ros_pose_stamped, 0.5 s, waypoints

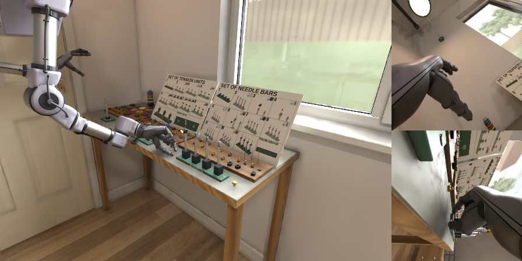R 329 -401 20, 2 -83 -55, 96 -15 25, 9, tips 15 30 125, 22 63 126, 5 44 73, -11 40 65, -27 38 59. L 289 257 330, 92 -15 -37, -34 20 -92, 96, tips 15 12 123, 26 -105 124, 5 -106 125, -16 -106 122, -40 -102 103. Base. Camera -230 -1058 434, 69 64 -35, 68 -73 1
right_pose: {position: {x: 0.3288, y: -0.4013, z: 0.0203}, orientation: {x: 0.706, y: 0.527, z: -0.275, w: 0.385}}
right_gripper: {position: 0.0088}
right_thumb: {thumb_x: 0.0153, thumb_y: 0.0297, thumb_z: 0.1245}
right_index: {index_x: 0.0219, index_y: 0.0634, index_z: 0.1257}
right_middle: {middle_x: 0.0050, middle_y: 0.0436, middle_z: 0.0733}
right_ring: {ring_x: -0.0113, ring_y: 0.0403, ring_z: 0.0653}
right_little: {little_x: -0.0270, little_y: 0.0376, little_z: 0.0587}
left_pose: {position: {x: 0.2888, y: 0.2569, z: 0.3301}, orientation: {x: -0.490, y: 0.667, z: -0.399, w: 0.395}}
left_gripper: {position: 0.0960}
left_thumb: {thumb_x: 0.0150, thumb_y: 0.0120, thumb_z: 0.1231}
left_index: {index_x: 0.0259, index_y: -0.1055, index_z: 0.1244}
left_middle: {middle_x: 0.0050, middle_y: -0.1062, middle_z: 0.1253}
left_ring: {ring_x: -0.0161, ring_y: -0.1063, ring_z: 0.1217}
left_little: {little_x: -0.0397, little_y: -0.1020, little_z: 0.1032}
base: {forward: 0.0000, left: 0.0000, turn_left: 0.000}

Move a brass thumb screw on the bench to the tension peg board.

right_pose: {position: {x: 0.3290, y: -0.3999, z: 0.0278}, orientation: {x: 0.706, y: 0.527, z: -0.274, w: 0.385}}
right_thumb: {thumb_x: 0.0154, thumb_y: 0.0300, thumb_z: 0.1245}
right_index: {index_x: 0.0217, index_y: 0.0633, index_z: 0.1257}
right_middle: {middle_x: 0.0050, middle_y: 0.0436, middle_z: 0.0741}
right_ring: {ring_x: -0.0113, ring_y: 0.0403, ring_z: 0.0662}
right_little: {little_x: -0.0270, little_y: 0.0375, little_z: 0.0596}
left_pose: {position: {x: 0.2888, y: 0.2569, z: 0.3301}, orientation: {x: -0.490, y: 0.667, z: -0.398, w: 0.394}}
left_index: {index_x: 0.0259, index_y: -0.1054, index_z: 0.1244}
